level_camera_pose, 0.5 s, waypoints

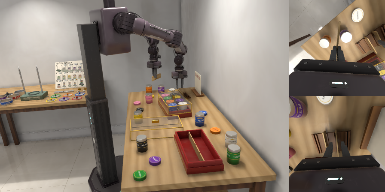R 233 535 1679, 0 100 0, 99 0 15, 26. L 50 467 1784, 0 100 0, 79 0 -62, 3. Base. Camera 613, -2 33 94, 100 7 0
R558634670500600500599500515026 L512617696500600500579500438003 B500500500

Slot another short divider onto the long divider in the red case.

R558642669500600499599500516026 L512617696500600500579500438000
